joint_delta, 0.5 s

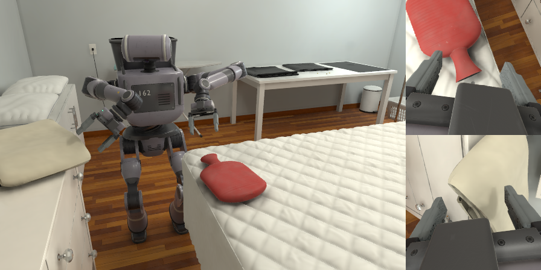R joints 107 9 -114 46 67 -105 15, 620 -299 992, 16 -78 -61, 13 -59 79, 94. L joints 116 37 -109 101 -109 55 -136, 581 143 966, 68 -17 -71, -42 -89 -20, 94. Torso joints 261. Camera 1703 -198 1418, -89 27 -38, 29 96 -1

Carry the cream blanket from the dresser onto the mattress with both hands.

R470496447541432493549500 L500499500500499500501500
